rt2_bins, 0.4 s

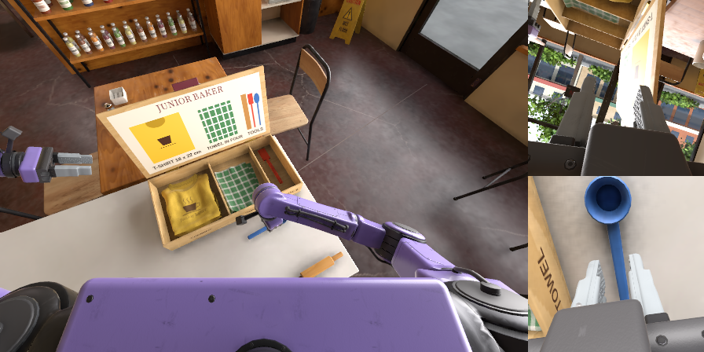R 333 -14 59, 1 0 -100, -85 -52 -1, 27. L 446 525 265, 31 -81 -49, 88 44 -17, 40. Base. Head 0 60. Camera 116 0 775, 50 0 -87, 0 -100 0

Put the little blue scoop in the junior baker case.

0 129 128 109 128 128 128 182 128 128 128 128 128 128 146 128 128 128 128 128
